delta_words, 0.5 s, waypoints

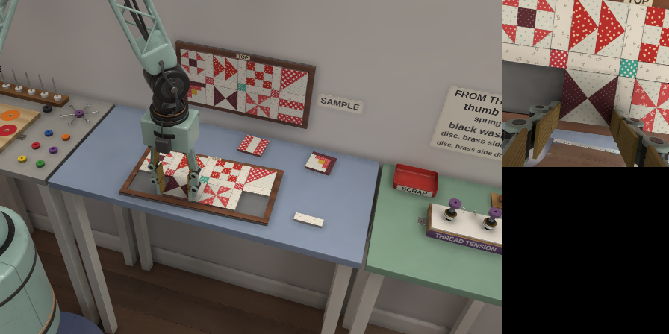R -166 930 945, 0 100 0, 97 0 -25, 75. Base. Camera 972, 2 67 74, 100 -3 0

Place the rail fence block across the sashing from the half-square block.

R up 6 tipaway 0 open 15 B500500500
